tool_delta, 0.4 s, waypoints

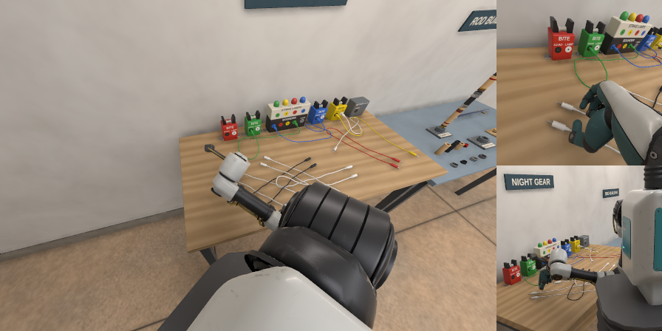R -69 580 477, -34 92 18, 45 0 89, 11, tips 17 28 106, 17 66 108, 6 43 74, -10 40 66, -22 39 60. Base. Head -51 49. Camera 627, 1 76 65, 100 -1 0

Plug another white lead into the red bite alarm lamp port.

R496484508501500498499t500500500i500500500m500500500l501501500 B500500500
